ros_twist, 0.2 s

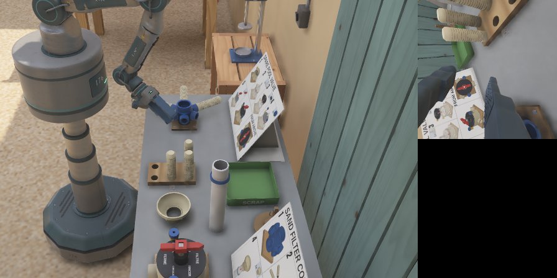R 473 -65 125, 77 -22 -60, -46 45 -76, 52. Base. Camera 899 -1351 1192, -15 74 -65, 97 22 3

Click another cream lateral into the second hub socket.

twist: {linear: {x: 0.013, y: -0.082, z: -0.014}, angular: {x: 0.49, y: -0.27, z: -0.46}}
gripper: {position: 0.052}
cmd_vel: {linear: {x: 0.000, y: 0.000}, angular: {z: 0.00}}
